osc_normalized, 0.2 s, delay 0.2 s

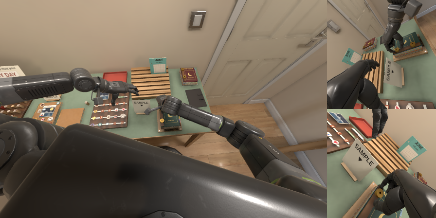R 353 128 79, -1 1 -100, 82 58 -1, 21, tips 15 22 124, 15 72 125, 7 43 74, -10 40 65, -22 39 58. L 307 315 162, 0 0 -100, -73 68 0, 96, tips 15 23 117, 21 -117 118, 4 -118 119, -13 -118 115, -28 -115 94. Base. Head 17 62. Camera 52 21 670, 45 14 -88, 29 -96 0

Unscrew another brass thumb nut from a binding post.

[0.001, -0.001, -0.007, 0.000, 0.000, -0.022, 0.74, 0.000, 0.009, 0.000, 0.000, -0.015, 0.000, 0.000, 0.000, 0.000, 0.000, 0.000, 0.000, 0.000, 0.000, 0.000, 0.000, 0.000, 0.000, 0.000, 0.000, 0.000, -1.00, 0.000, 0.000, 0.000, 0.000, 0.000, 0.000, 0.000, 0.000, 0.000, 0.000, 0.000, 0.000, 0.000, 0.000, 0.000, 0.000, 0.000, 0.000, 0.000, 0.000]
